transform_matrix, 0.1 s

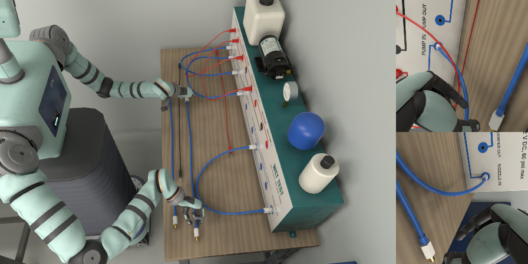R 499 -313 67, 4 -57 -82, 100 -1 5, 12, tips 13 22 105, 13 57 106, 6 36 63. L 506 270 66, 5 58 -81, -100 1 -5, 11, tips 13 -23 105, 13 -56 105, 5 -36 62. Base. Camera 482 -592 1011, 5 57 -82, 100 -8 0
right matrix: 0.037 0.999 0.036 0.499 0.820 -0.010 -0.572 -0.313 -0.571 0.051 -0.820 0.067; gripper: 0.012; thumb: 0.013 0.022 0.105; index: 0.013 0.057 0.106; middle: 0.006 0.036 0.063
left matrix: 0.019 -0.999 0.048 0.506 -0.815 0.012 0.579 0.270 -0.579 -0.050 -0.814 0.066; gripper: 0.011; thumb: 0.013 -0.023 0.105; index: 0.013 -0.056 0.105; middle: 0.005 -0.036 0.062
base: 0.000 0.000 0.000

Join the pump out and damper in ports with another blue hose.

right matrix: 0.037 0.999 0.036 0.499 0.821 -0.010 -0.572 -0.310 -0.570 0.051 -0.820 0.053; thumb: 0.014 0.022 0.105
left matrix: 0.025 -0.999 0.041 0.506 -0.820 0.003 0.573 0.269 -0.572 -0.049 -0.819 0.053; thumb: 0.013 -0.022 0.105; index: 0.012 -0.056 0.105
